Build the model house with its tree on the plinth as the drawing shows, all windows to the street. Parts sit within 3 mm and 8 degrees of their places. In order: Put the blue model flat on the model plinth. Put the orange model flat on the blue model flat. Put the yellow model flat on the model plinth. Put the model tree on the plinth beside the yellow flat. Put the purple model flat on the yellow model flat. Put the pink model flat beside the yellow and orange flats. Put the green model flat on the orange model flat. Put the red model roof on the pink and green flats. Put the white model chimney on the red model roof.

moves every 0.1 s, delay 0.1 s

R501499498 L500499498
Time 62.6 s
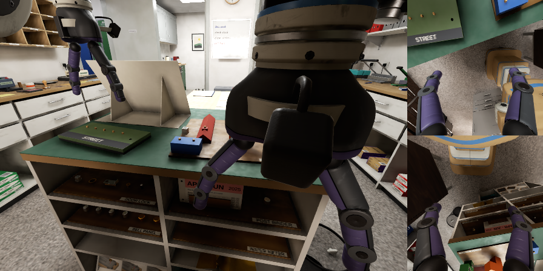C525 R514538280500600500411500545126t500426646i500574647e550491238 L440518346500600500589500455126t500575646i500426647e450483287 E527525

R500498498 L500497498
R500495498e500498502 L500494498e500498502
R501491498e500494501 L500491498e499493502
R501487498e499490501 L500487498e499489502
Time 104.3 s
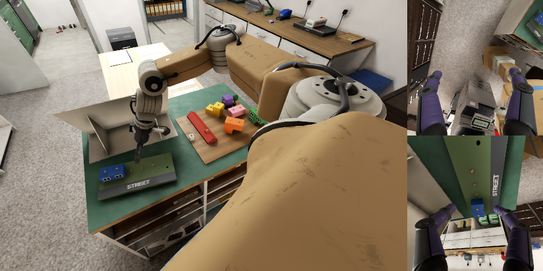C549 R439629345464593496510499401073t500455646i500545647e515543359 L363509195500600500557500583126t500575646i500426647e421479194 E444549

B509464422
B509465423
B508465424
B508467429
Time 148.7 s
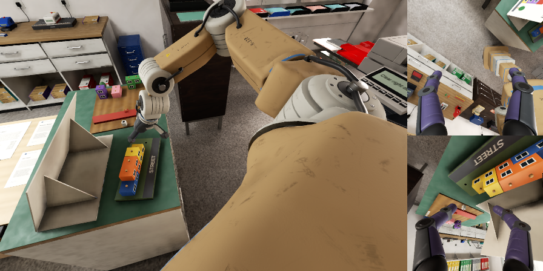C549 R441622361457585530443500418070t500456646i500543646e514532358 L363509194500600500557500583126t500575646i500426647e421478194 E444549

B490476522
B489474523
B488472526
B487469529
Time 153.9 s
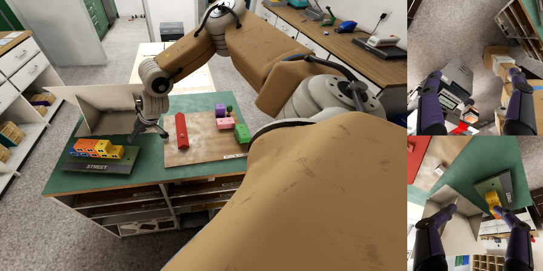C549 R440622361457585530443500418070t500456646i500543646e513532358 L363509194500600500557500583126t500575646i500426647e421479193 E444549

B491478520
B492479519
B493483516
B493485513
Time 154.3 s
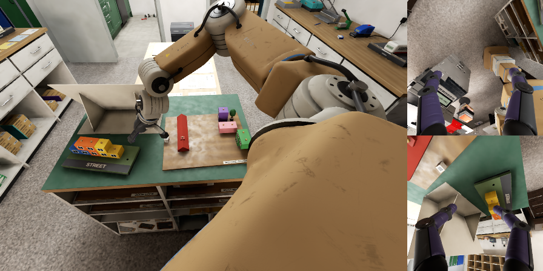C549 R440622361457585530443500418070t500456646i500543646e513532357 L363509194500600500557500583126t500575646i500426647e421479193 E444549

B494487511
B496490509
B497494507
B498496504
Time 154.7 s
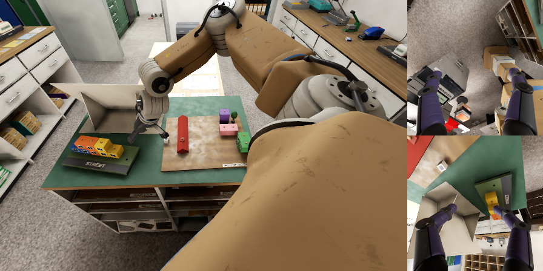C549 R440622361457585530443500418070t500456646i500543646e513532357 L363509194500600500557500583126t500575646i500426647e420479193 E444549

hold
hold
hold
B503496503
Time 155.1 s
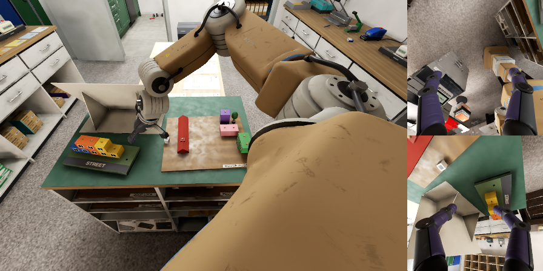C549 R440622361457585530443500418070t500456646i500543646e514532358 L363509194500600500557500583126t500575646i500426647e421479193 E444549

B511487511
B520476520
B526469526
B527468527
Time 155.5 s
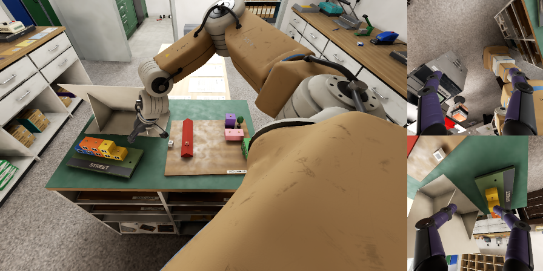C549 R440622362457585530443501418070t500456646i500543646e513532359 L362509195500600500557500582126t500575646i500426647e420479195 E444549

B523473522
B514484513
hold
hold
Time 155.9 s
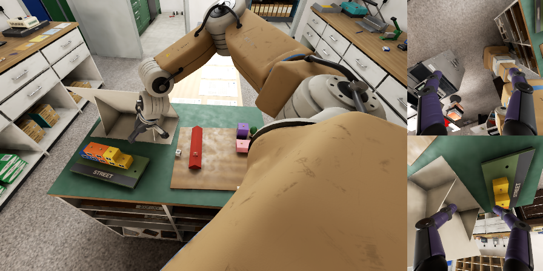C549 R441622359457585530443500418070t500456646i500543646e514531356 L363509193500600500557500582126t500575646i500426647e422478191 E444549

hold
hold
hold
hold
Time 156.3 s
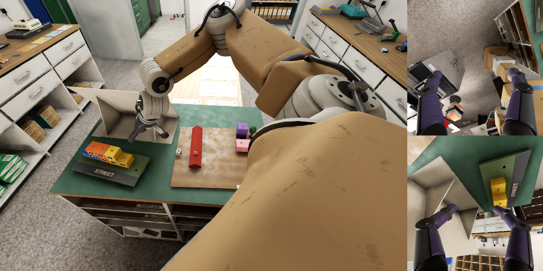C549 R440622361457585530443500418070t500456646i500543646e514532358 L363509194500600500557500583126t500575646i500426647e421479194 E444549

hold
hold
hold
hold
